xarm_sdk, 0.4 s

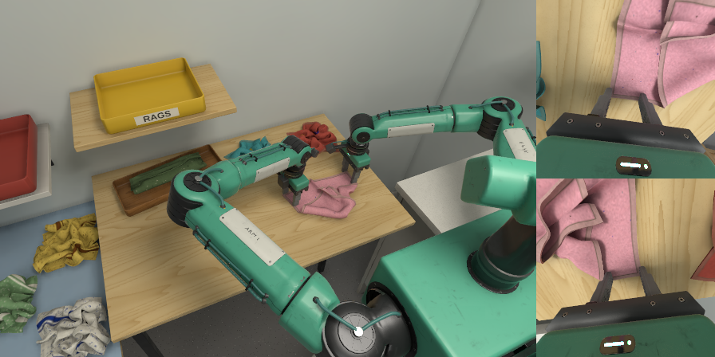R 602 -126 17, 1 0 -100, 100 1 1, 50. L 589 106 18, 1 0 -100, -99 -16 -1, 50. Base. Camera -59 458 921, 62 -26 -74, -38 -92 1
right.set_servo_cartesian([601.9, -126.2, 17.5, 179.5, 0.0, 90.3])
right.set_gripper_position(383)
left.set_servo_cartesian([589.0, 105.5, 18.0, -179.5, 0.1, -80.7])
left.set_gripper_position(384)
base.move(0.0, 0.0, 0.0)

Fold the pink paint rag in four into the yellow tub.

right.set_servo_cartesian([600.8, -126.4, 14.5, 179.5, 0.0, 90.3])
left.set_servo_cartesian([587.8, 105.3, 15.1, -179.5, 0.1, -80.6])
base.move(0.1, 0.2, 0.0)
